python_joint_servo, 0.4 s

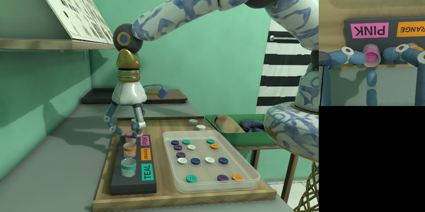R joints -23 59 -30 65 29 63 -72, 649 79 860, 0 0 -100, 43 90 0, 35, tips 0 -19 132, 25 14 137, -25 14 137. Torso joints 523. Base. Camera 570 592 1092, 0 -96 -28, -100 0 2
arm.servo_j([-0.402, 1.026, -0.523, 1.142, 0.500, 1.094, -1.256])
arm.gripper.move(0.035)
arm.move_thumb(0.000, -0.019, 0.132)
arm.move_index(0.025, 0.014, 0.137)
arm.move_middle(-0.025, 0.014, 0.137)
torso.move(0.523)
base.move(0.000, 0.000, 0.000)

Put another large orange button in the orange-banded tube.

arm.servo_j([-0.461, 0.895, -0.527, 1.370, 0.472, 1.031, -1.284])
arm.gripper.move(0.025)
arm.move_thumb(0.000, -0.020, 0.133)
arm.move_index(0.017, 0.010, 0.133)
arm.move_middle(-0.018, 0.011, 0.133)
